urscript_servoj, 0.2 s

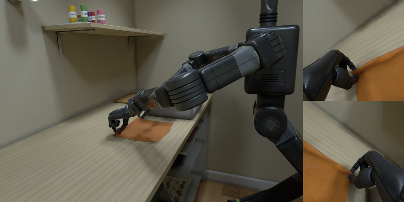R joints 81 13 -109 84 23 -62 103, 585 10 826, 26 7 -96, 97 -2 26, 0, tips 16 39 123, 16 59 124, 6 44 67, -10 42 58, -22 41 53. L joints 65 51 -86 94 21 -43 76, 593 247 826, 26 -7 -96, -97 -3 -26, 0, tips 16 -36 123, 17 -58 124, 7 -44 67, -10 -41 60, -22 -40 54. Torso joints 295. Base. Camera 76 1053 1191, 38 -89 -24, -92 -39 -2
servoj([1.4180, 0.2307, -1.9098, 1.4634, 0.4008, -1.0799, 1.7964]) # right
rq_move(255) # right
set_thumb([0.016, 0.039, 0.123]) # right
set_index([0.016, 0.059, 0.124]) # right
set_middle([0.006, 0.044, 0.067]) # right
set_ring([-0.010, 0.042, 0.058]) # right
set_little([-0.022, 0.041, 0.053]) # right
servoj([1.1394, 0.8824, -1.4990, 1.6353, 0.3648, -0.7562, 1.3251]) # left
rq_move(255) # left
set_thumb([0.016, -0.036, 0.123]) # left
set_index([0.017, -0.058, 0.124]) # left
set_middle([0.007, -0.044, 0.067]) # left
set_ring([-0.010, -0.041, 0.060]) # left
set_little([-0.022, -0.040, 0.054]) # left
set_torso([0.295])
set_base([0.000, 0.000, 0.0000])

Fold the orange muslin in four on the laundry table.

servoj([1.4489, 0.2195, -1.8796, 1.3927, 0.5972, -1.0209, 1.6519]) # right
rq_move(181) # right
set_thumb([0.015, 0.017, 0.125]) # right
set_index([0.015, 0.075, 0.125]) # right
set_middle([0.006, 0.044, 0.073]) # right
set_ring([-0.010, 0.041, 0.063]) # right
set_little([-0.021, 0.039, 0.059]) # right
servoj([1.2329, 0.8486, -1.5453, 1.5630, 0.6191, -0.7724, 1.1569]) # left
rq_move(181) # left
set_thumb([0.015, -0.018, 0.125]) # left
set_index([0.015, -0.075, 0.126]) # left
set_middle([0.006, -0.044, 0.071]) # left
set_ring([-0.010, -0.040, 0.065]) # left
set_little([-0.021, -0.039, 0.059]) # left
set_base([0.000, 0.000, -0.0002])
